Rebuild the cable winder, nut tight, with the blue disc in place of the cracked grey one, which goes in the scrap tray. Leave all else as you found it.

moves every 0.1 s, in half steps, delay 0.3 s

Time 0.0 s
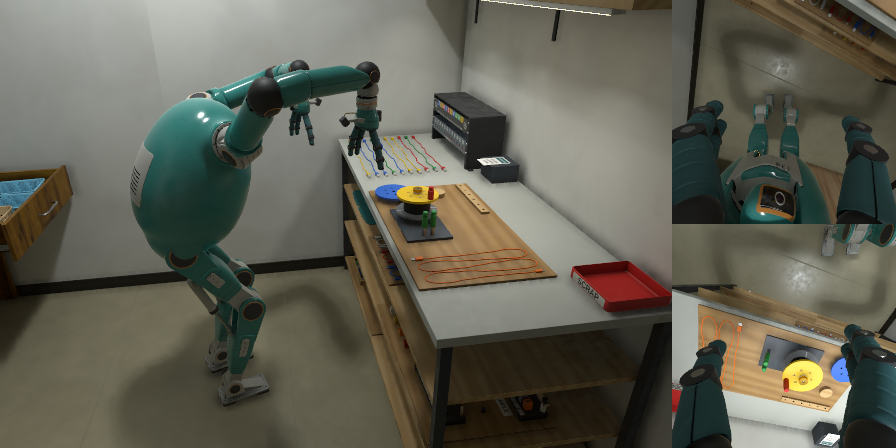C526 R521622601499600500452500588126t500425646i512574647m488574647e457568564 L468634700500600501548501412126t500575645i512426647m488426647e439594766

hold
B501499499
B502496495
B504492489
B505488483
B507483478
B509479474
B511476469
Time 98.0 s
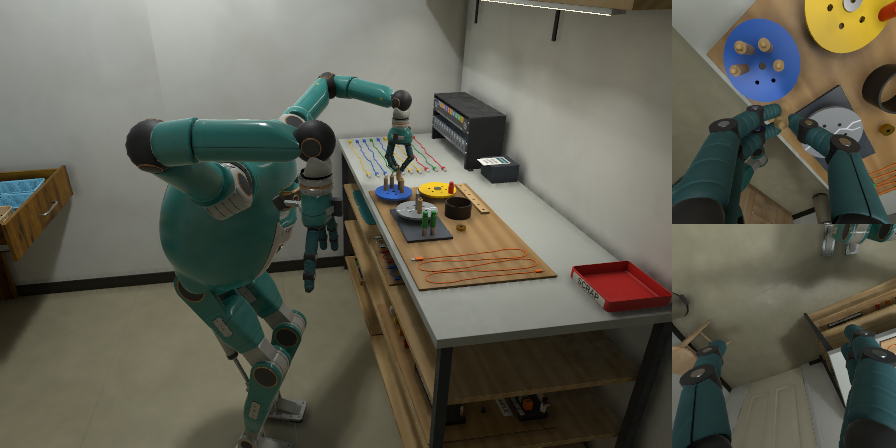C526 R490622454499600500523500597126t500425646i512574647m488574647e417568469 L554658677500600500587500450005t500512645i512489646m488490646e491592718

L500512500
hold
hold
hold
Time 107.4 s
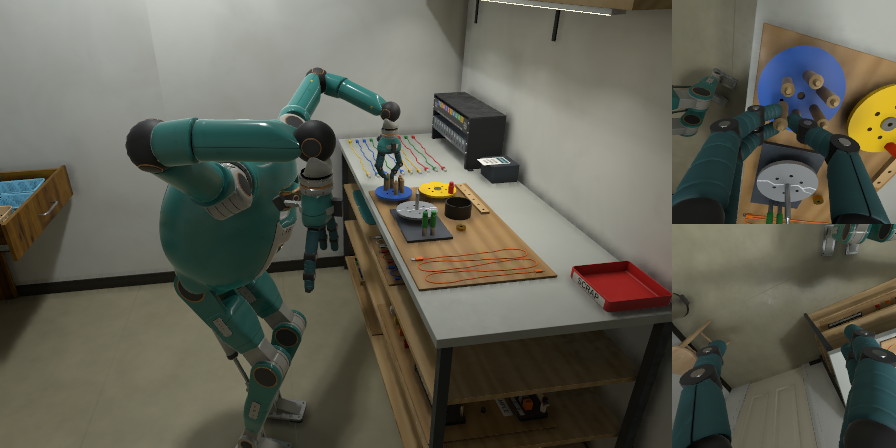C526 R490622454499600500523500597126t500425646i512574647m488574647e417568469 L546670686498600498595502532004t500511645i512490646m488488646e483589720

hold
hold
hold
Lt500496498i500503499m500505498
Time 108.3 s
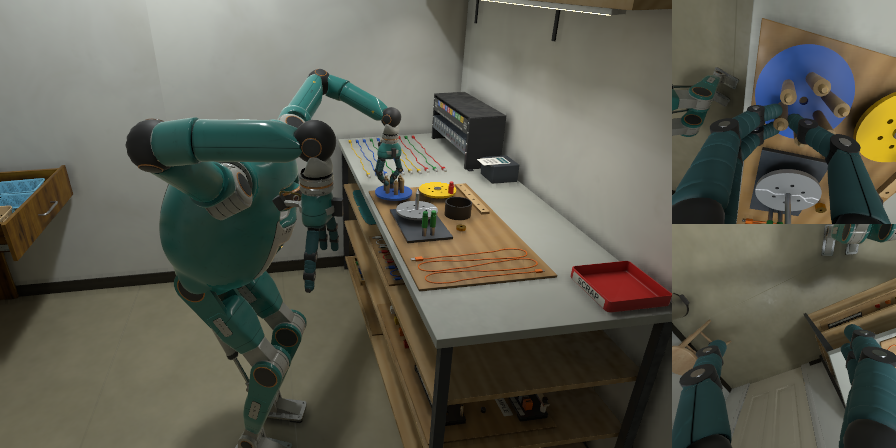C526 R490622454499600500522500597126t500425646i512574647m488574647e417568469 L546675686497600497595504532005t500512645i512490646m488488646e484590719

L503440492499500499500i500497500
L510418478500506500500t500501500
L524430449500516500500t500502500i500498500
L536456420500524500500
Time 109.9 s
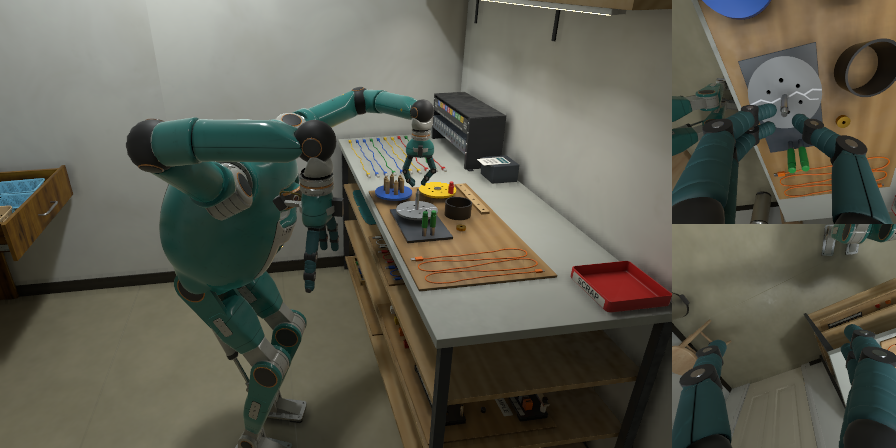C526 R491622454499600500522500597126t500425646i512574647m488574647e418568469 L566658641499600501599501487017t500518645i512484646m488483646e520603700

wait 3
L500502500t500509500i500490500m500491500
L500504500t500518500i500482500m500483500
L500512500t500524500i500475500m500476500
L499522501501502499500t500527500i500473500m500473500
L499534501t500527500i500472500m500472500
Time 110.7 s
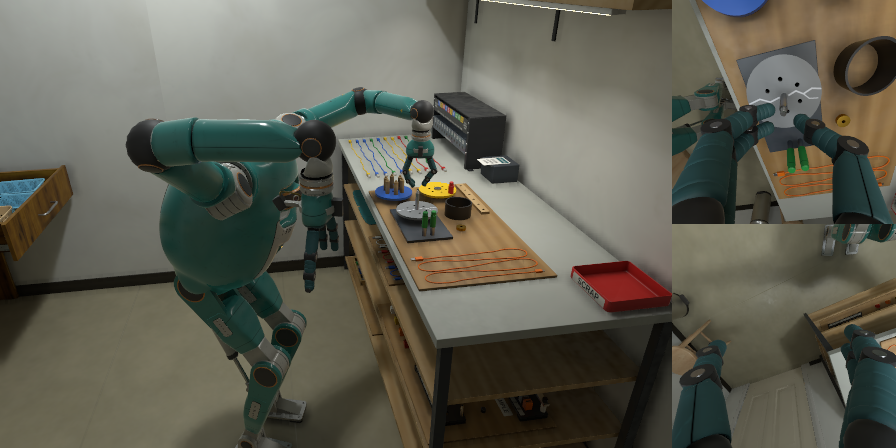C526 R490622454499600500522500597126t500425646i512574647m488574647e417568469 L566658641499600500599501487025t500522645i512480646m488479647e520603700

L499542499t500526500i500474500m500471500
L499550499t500526499i500472498m500476499
L500552500499500499500t500528493i500472493m500472493
L499552501t500518494
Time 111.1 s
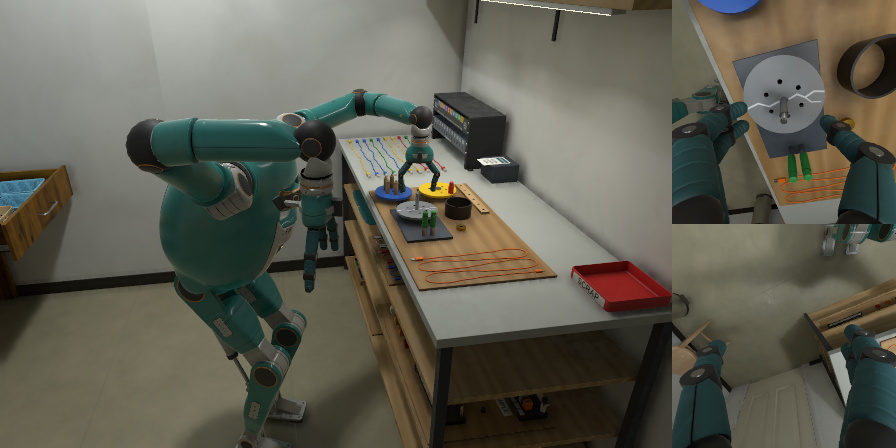C526 R490622454499600500522500597126t500425646i512574647m488574647e417568469 L566664641500600501599500486089t500554646i512448647m488448647e520605701

L500546500
L500540500t500505498
L501532501t500504498
L500522500t500501499
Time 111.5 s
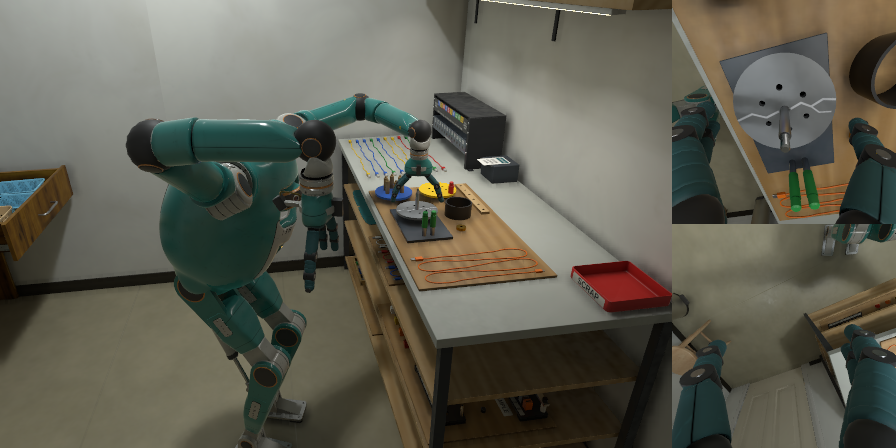C526 R490622454499600500522500597126t500425646i512574647m488574647e417568469 L565675641500600500599500486126t500582641i512418642m488418642e521609701

L500516500
L500512500
L500508500
L500504500
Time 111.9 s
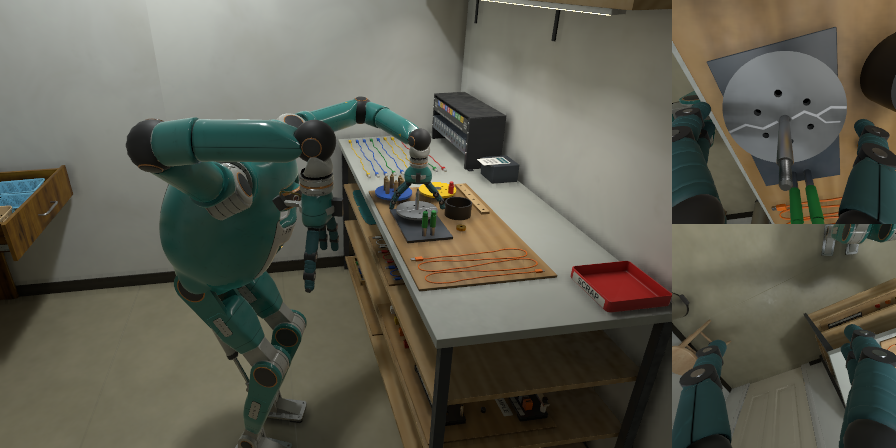C526 R490622454499600500522500597126t500425646i512574647m488574647e417568469 L566681641500600500599500486126t500586639i512416640m488416641e521611701

hold
hold
hold
Lt500493505i500507505m500510506
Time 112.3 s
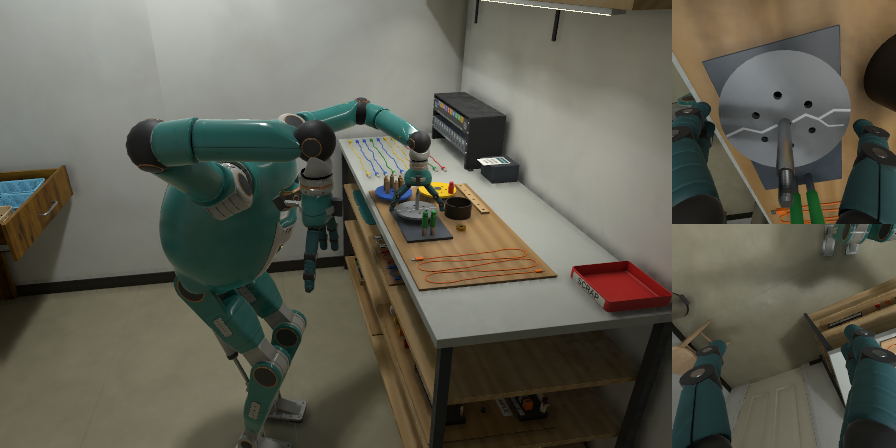C526 R490622454499600500522500597126t500425646i512574647m488574647e417568469 L566683641500600500599500486126t500585639i512416640m488415641e521612701

Lt500490506i500511506m500514506
Lt500489506i500512506m500514505
Lt500490503i500510503m500505502
Lt500503498i500498499m500503501
Lt500496501i500502501m500509503
Lt500489504i500508503m500516505
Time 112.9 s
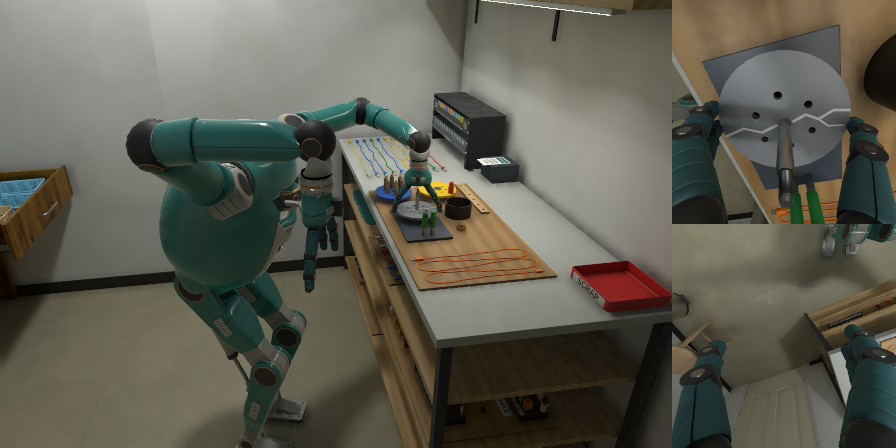C526 R490622454499600500523500597126t500425646i512574647m488574647e417568469 L565683641500600500599500486126t500578644i512425646m488425645e521612701

Lt500482507i500514505m500518506
L500496500i500512504
L500486500t500477508i500517505m500522504
L500470500i500516504m500522503
L501450499i500515504
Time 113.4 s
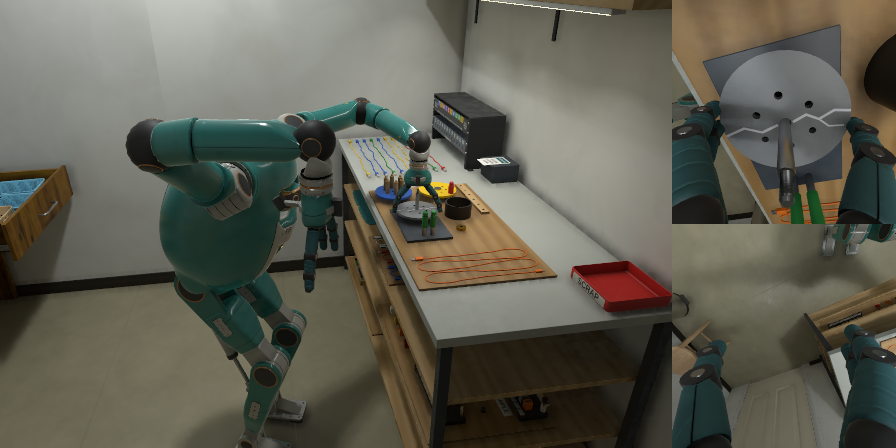C526 R490622454499600500522500597126t500425646i512574647m488574647e417568469 L565683641500600500599500486126t500578643i512427646m488427646e521612701

L501438499
L501434499
L500436500e497472500
L500436500e500472494
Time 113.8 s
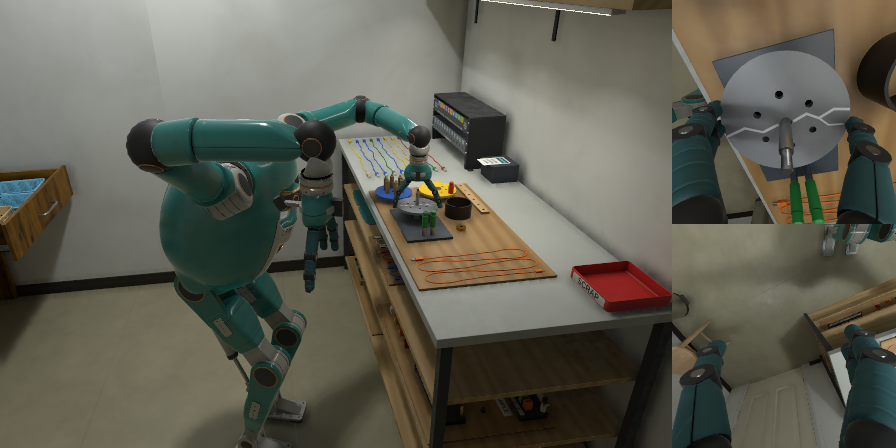C526 R490622454499600500522500597126t500425646i512574647m488574647e417568469 L565677641500600500599500486126t500578644i512428646m488428645e521610701

L500444500e499482499
L501458499e499486499
L500478500e503490495
L500484500e502492496
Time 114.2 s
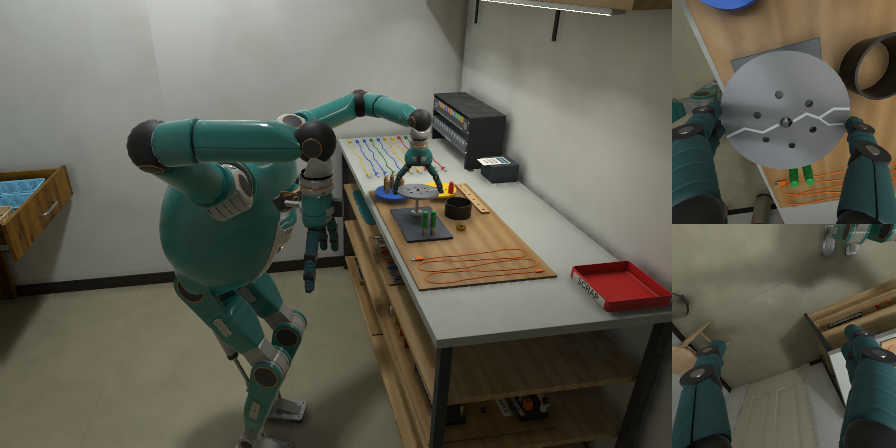C526 R490623454499600500522500597126t500425646i512574647m488574647e418568469 L565663641500600500599500486126t500578644i512428646m488428645e520605701

hold
hold
hold
B502499497
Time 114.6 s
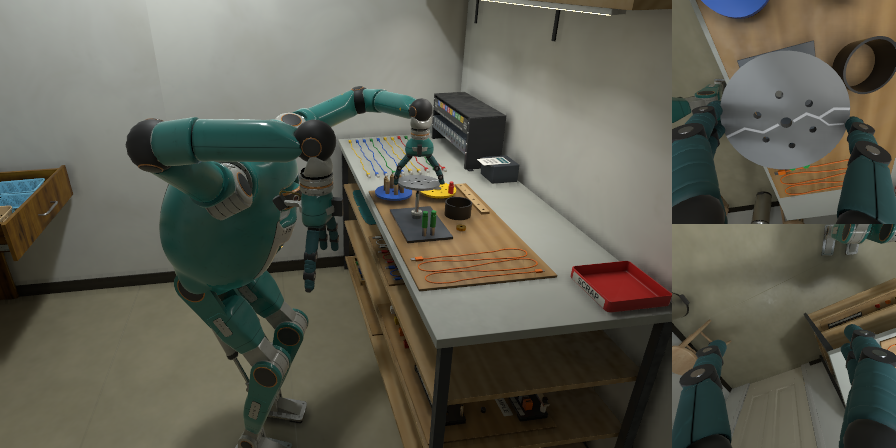C526 R490622454499600500522500597126t500425646i512574647m488574647e417568469 L565657641500600500599500486126t500578644i512428646m488428645e520602701

B507497490
Li500513504m500522505 B516493479
B524489467
L504502496501500501500 B532485456
B539481447
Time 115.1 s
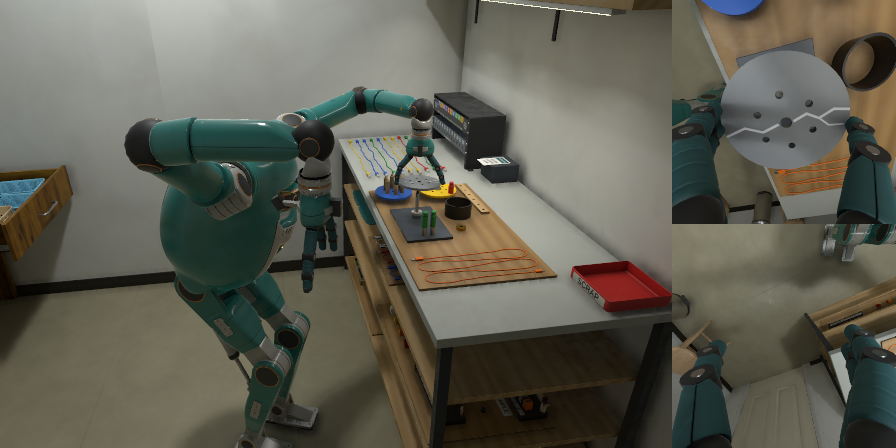C526 R489622453499600500524500597126t500425646i512574647m488574647e417568468 L567656639501600500599499485126t500578644i512428646m488428645e522602699

B545478439
B549476432
B552474426
L500498497 B554472423
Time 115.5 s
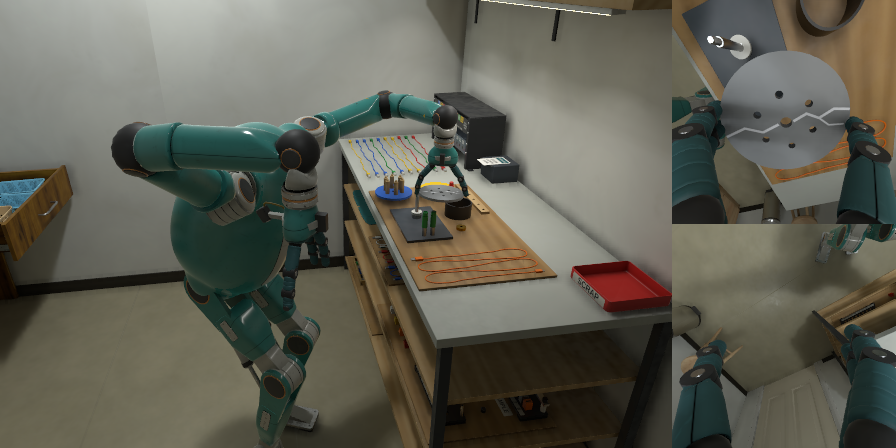C526 R483622438499600500535500594126t500425646i512574647m488574647e413568462 L582657613500600500596500473126t500578644i512428646m488428645e546602677

B556471421
B556471421
B555472423
B553473426
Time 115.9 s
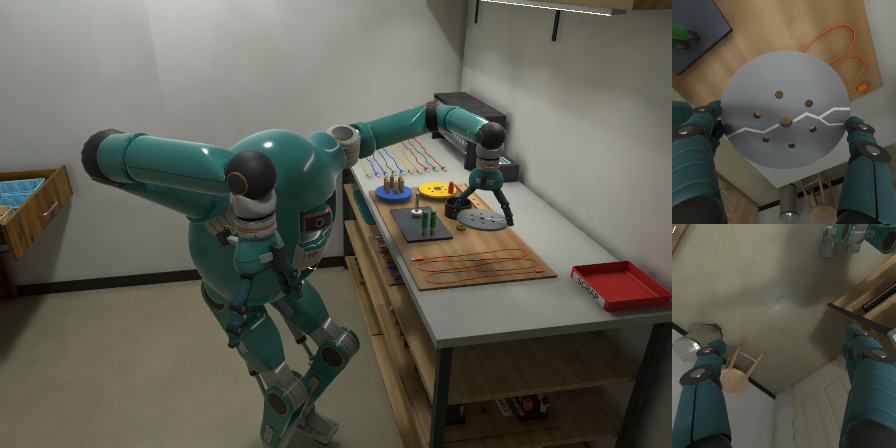C526 R467622413499600500555500584126t500425646i512574647m488574647e403568452 L602657562500600501588500452126t500578644i512428647m488428645e580602633

B549475431
B545478437
B539481445
Li500512503m500523505 B533484454
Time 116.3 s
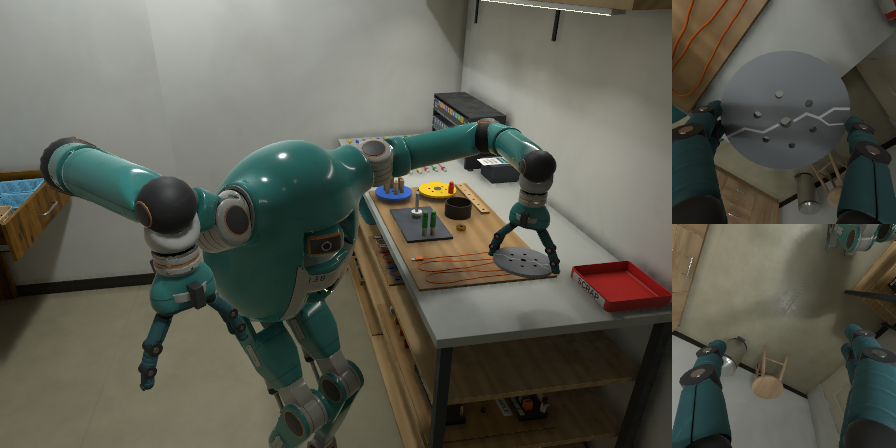C526 R444622390500600501572500569126t500425646i512574647m488574647e391568443 L610657505500600501575500434126t500578644i512428647m488428645e604602579

B525488465
B517492476
B509496487
hold
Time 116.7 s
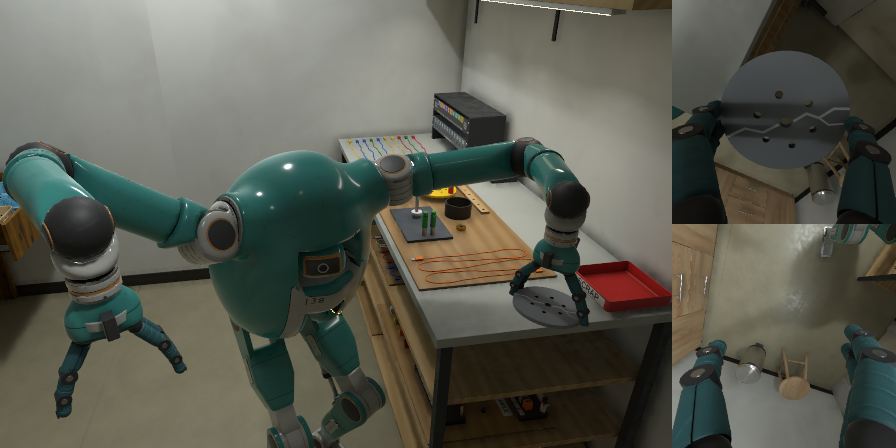C526 R424623378500600501583500556126t500425646i512574647m488574647e381568439 L607657463500600501562501422126t500578644i512428646m488428645e614602537

hold
hold
hold
hold
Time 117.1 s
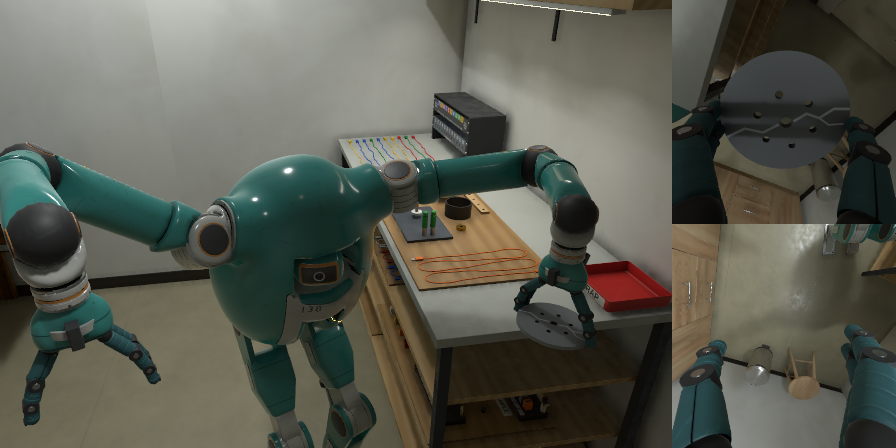C526 R418623375500600501586500552126t500425646i512574647m488574647e377568438 L604657451500600501559500419126t500578644i512428646m488428645e615602525

hold
hold
L508498509i500511504m500524505
L521500521500498500500
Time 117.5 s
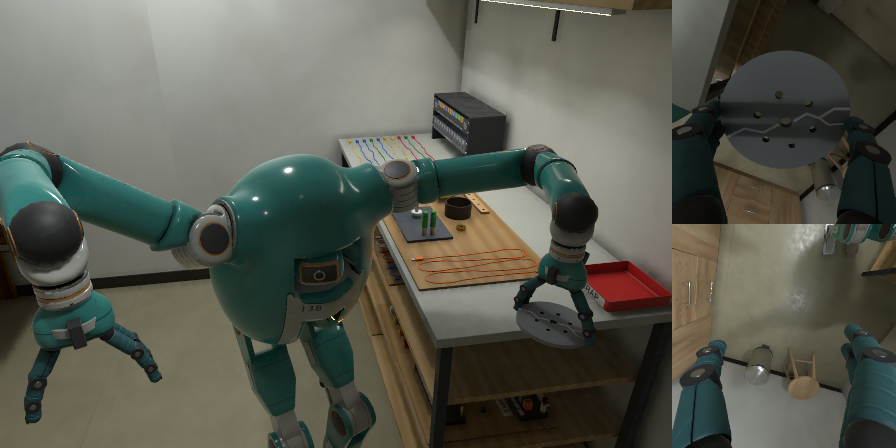C526 R418622376500600501586500552126t500425646i512574647m488574647e378568438 L604657452500600500559500419126t500578644i512428646m488428645e615602526

L545500545500494500500
L564500566500492500500
L577498578500492500500
L580498581500492500500
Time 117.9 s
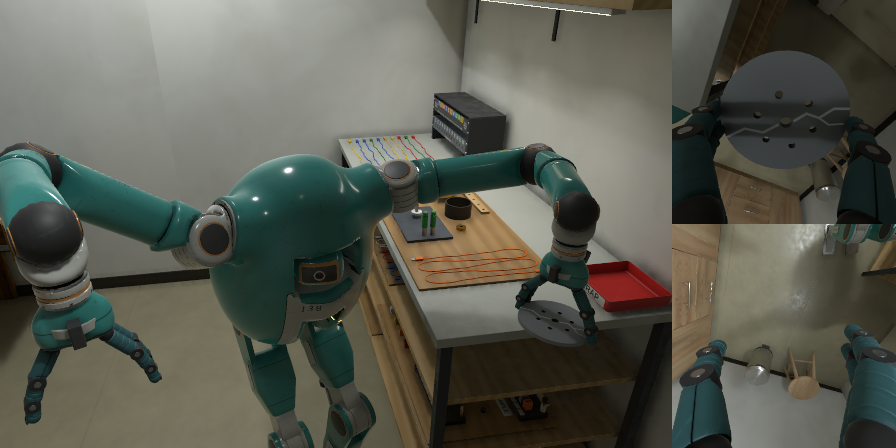C526 R418623375500600501586500552126t500425646i512574647m488574647e378568438 L606657454500600500559500419126t500578644i512428646m488428645e615602528

L580498581500492500500
L580498581500492500500
L580498581500490500500
L580500581500490497500
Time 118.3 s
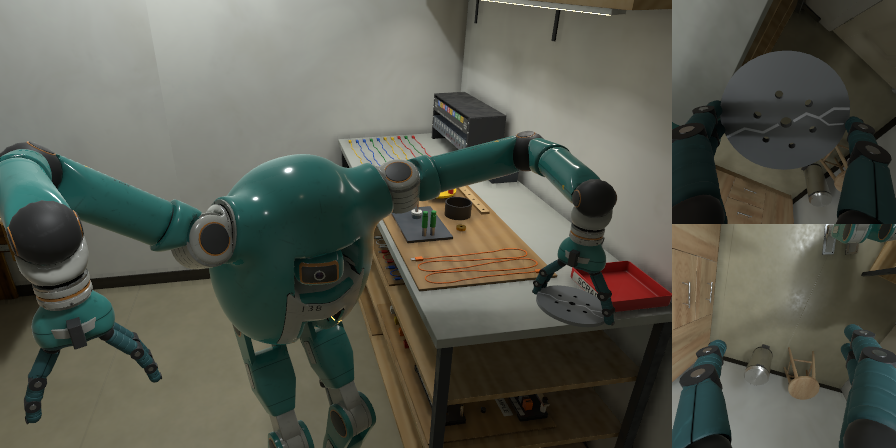C526 R418622376500600501586500552126t500425646i512574647m488574647e378568438 L622657469500600500564500423126t500578644i512428647m488428645e614599543

L579500580500492497500
L580498581500492500500i500510503m500525505
L580498581500490500500
L580500581501490499500
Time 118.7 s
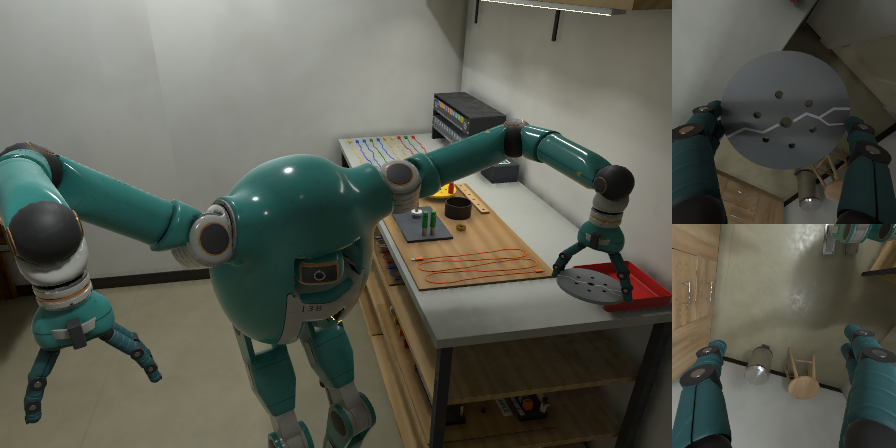C526 R418622376500600501586500552126t500425646i512574647m488574647e378568438 L639657486500600500569500428126t500578644i512428647m488428645e610594555

L580500581501492499500
L580500581500492500500
L579502580499492499500
L577510578500492497500
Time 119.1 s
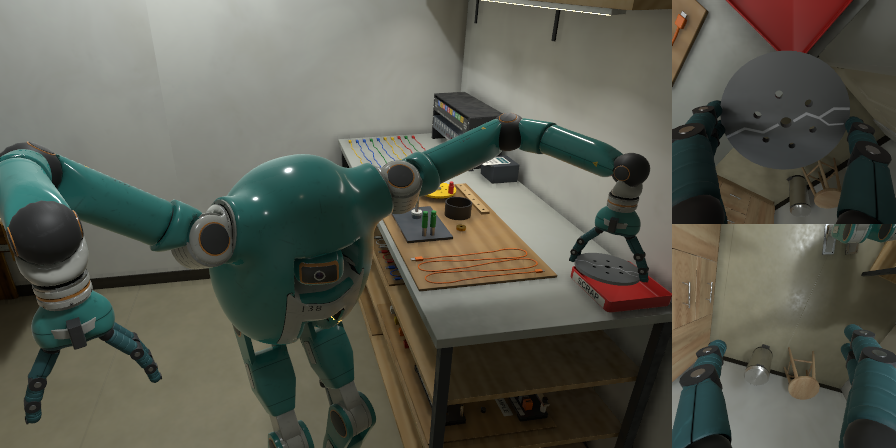C526 R418622376500600501586500552126t500425646i512574647m488574647e378568438 L657657503500600500574500432126t500578644i512427647m488428645e607592559

L572534572501492499500
L562556560500492500500
L543570542501494499500
L524570524i500509503m500526505e511528479
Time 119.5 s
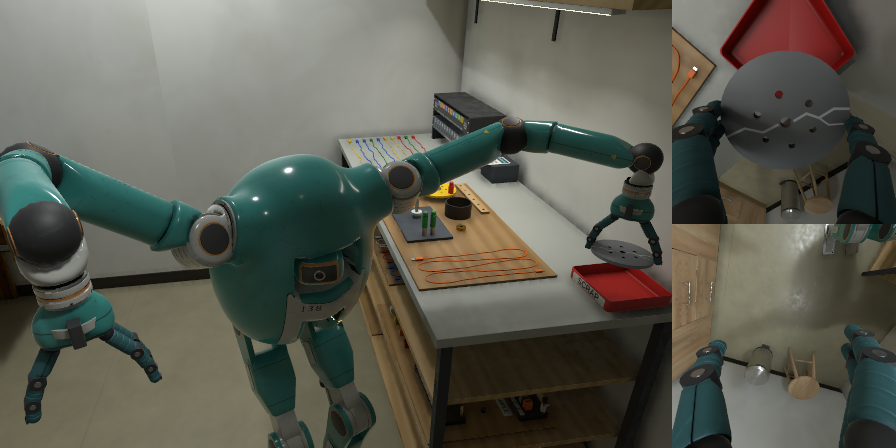C526 R418622376500600501586500552126t500425646i512574647m488574647e378568438 L674658521500600500578500437126t500578644i512427647m488428645e609595558

L511554509e508518485
L505534503
L501518501
L500508500
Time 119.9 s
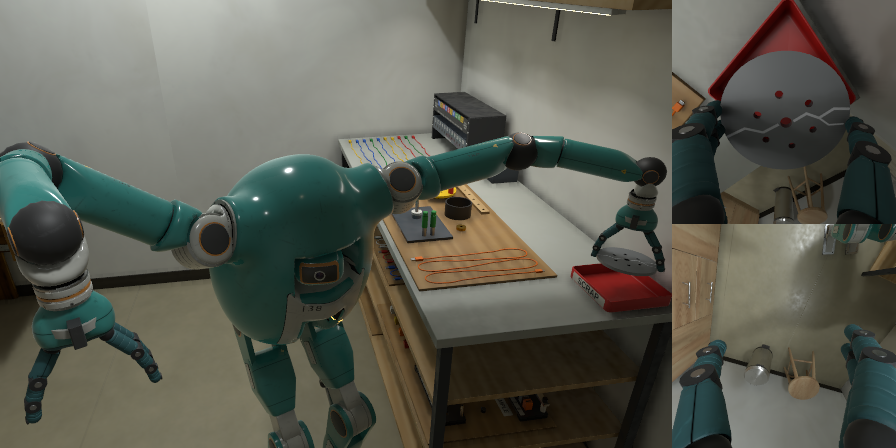C526 R418622376500600501586500552126t500425646i512574647m488574647e378568438 L684672530500600500580500440126t500578644i512427647m488428645e613603551

hold
hold
hold
L500512503
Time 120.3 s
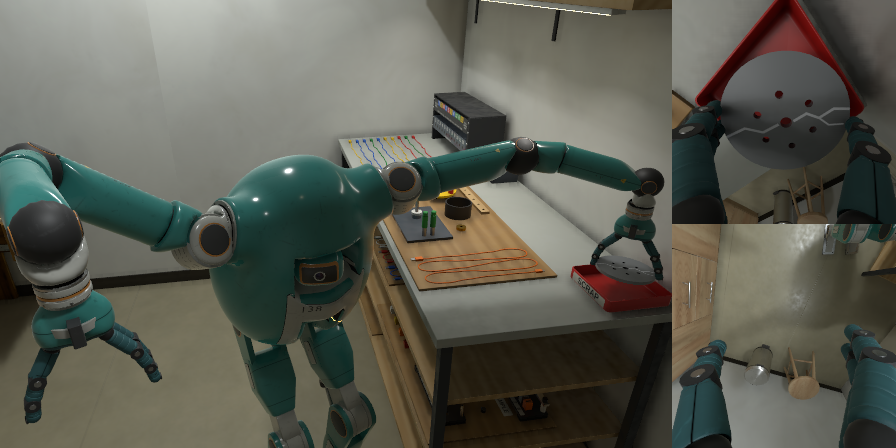C526 R418622376500600501586500552126t500425646i512574647m488574647e378568438 L685677531500600500580500440126t500578644i512427647m488428645e613605550

L500528506
L500548506499500501500
L501560504i500508502m500527505
L500552503
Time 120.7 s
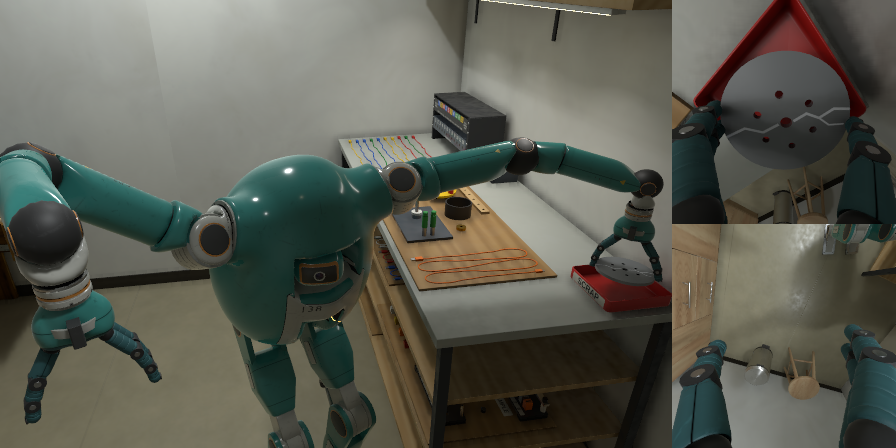C526 R418622376500600501586500552126t500425646i512574647m488574647e378568438 L685679531500600500580500440126t500578644i512427647m488428645e613605550

L501530501
L500512500
hold
hold
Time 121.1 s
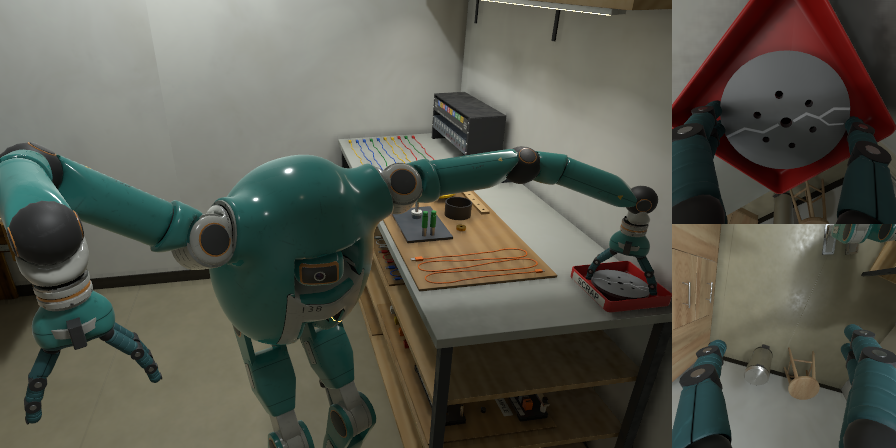C526 R418622376500600501586500552126t500425646i512574647m488574647e378568438 L685689532499600500580500440126t500578644i512427646m488428645e614611549

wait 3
L500504500
L501508501501502499500
L501510501m500528505
L500510500
